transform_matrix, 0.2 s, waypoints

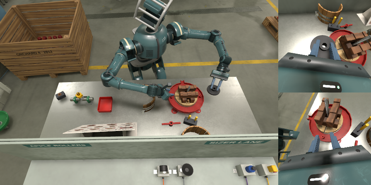R 478 -78 202, -5 74 -68, 100 6 0, 34. L 581 228 191, 51 -61 -60, -77 -64 0, 31. Base. Camera 936 -492 1116, -51 20 -84, 43 90 -5
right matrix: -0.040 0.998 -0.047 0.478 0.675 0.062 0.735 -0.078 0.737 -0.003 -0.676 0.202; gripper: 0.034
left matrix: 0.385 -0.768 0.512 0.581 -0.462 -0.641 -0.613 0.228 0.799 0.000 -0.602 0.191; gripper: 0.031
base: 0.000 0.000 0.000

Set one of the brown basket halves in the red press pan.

right matrix: -0.146 0.974 -0.172 0.468 0.640 0.226 0.735 -0.109 0.754 -0.002 -0.656 0.190
left matrix: 0.326 -0.840 0.433 0.545 -0.506 -0.542 -0.671 0.205 0.799 0.000 -0.602 0.218; gripper: 0.000
